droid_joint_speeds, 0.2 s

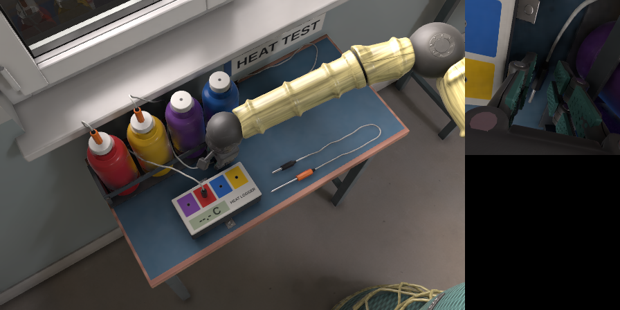R joints 109 16 65 87 100 70 -9, 828 57 42, 16 -4 -99, 96 -24 17, 26. Torso joints 448. Base. Camera 449 388 1195, 28 -29 -92, -71 -70 0

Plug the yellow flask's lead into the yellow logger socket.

[-0.07, -0.03, -0.04, -0.04, -0.05, -0.06, 0.00, 0.76, 0.000, 0.000, 0.000, 0.00]
